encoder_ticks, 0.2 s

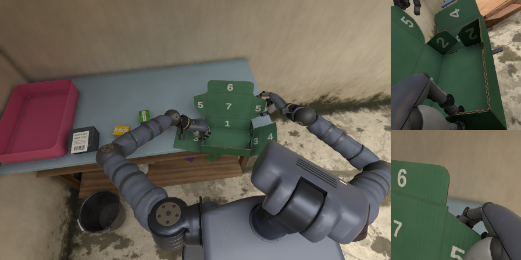R joints 43 57 -48 114 47 -38 62, 583 -157 181, 24 59 -77, 95 1 31, 62, tips 15 8 124, 24 85 126, 6 86 125, -10 41 66, -21 39 59. L joints 73 46 -94 90 122 -44 -54, 505 105 44, -11 -19 -98, -19 97 -17, 0, tips 12 -39 124, 24 -47 125, 8 -54 126, -10 -43 56, -22 -42 50. Torso joints 658. Base. Camera -15 152 972, 52 -1 -85, -5 -100 -2
2541,2691,1503,3341,2582,1615,2751,62,15,8,124,24,85,126,6,86,125,-10,41,66,-21,39,59,2875,2567,980,3071,3433,1543,1429,0,12,-39,124,24,-47,125,8,-54,126,-10,-43,56,-22,-42,50,658,0,0,2048

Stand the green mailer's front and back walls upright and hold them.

2545,2701,1492,3310,2604,1643,2727,62,16,9,124,23,84,126,6,86,125,-11,41,66,-21,39,59,2900,2561,946,3096,3372,1572,1486,0,18,-57,117,22,-41,122,6,-42,119,-10,-42,56,-22,-42,51,658,0,0,2048
